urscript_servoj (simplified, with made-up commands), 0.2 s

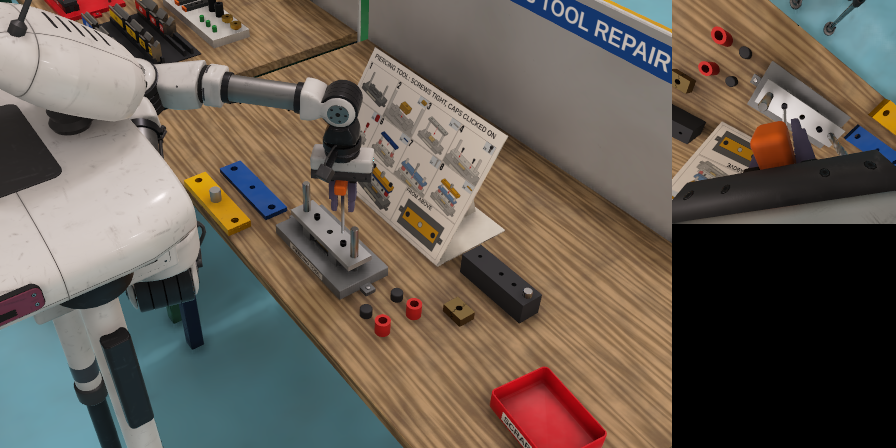R joints -75 108 83 120 70 86 -93, 641 82 168, 0 -1 -100, -73 68 -1, 21. Torso joints 660. Base. Camera -26 -871 1140, 42 62 -66, 82 -57 -1
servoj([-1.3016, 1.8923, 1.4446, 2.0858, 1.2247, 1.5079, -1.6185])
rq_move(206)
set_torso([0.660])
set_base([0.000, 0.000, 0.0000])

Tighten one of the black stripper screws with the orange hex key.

servoj([-1.3053, 1.8967, 1.4428, 2.0889, 1.2264, 1.5051, -2.1330])
rq_move(255)
